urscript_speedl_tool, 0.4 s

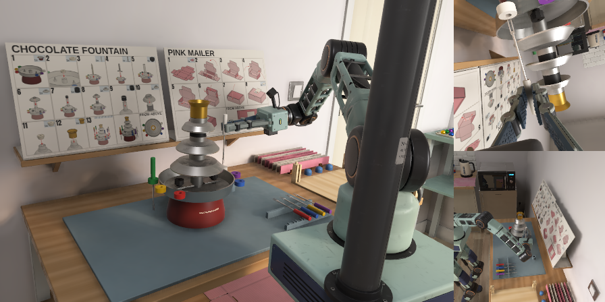R 20 259 1103, -90 12 -43, 43 0 -90, 11. Base. Camera 1358, 1 29 96, 100 -5 0

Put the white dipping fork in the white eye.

speedl(in_tool([0.033, 0.000, 0.003, 0.00, -0.02, 0.00]), a=5)
rq_move(255)
set_base([0.000, 0.000, 0.000])
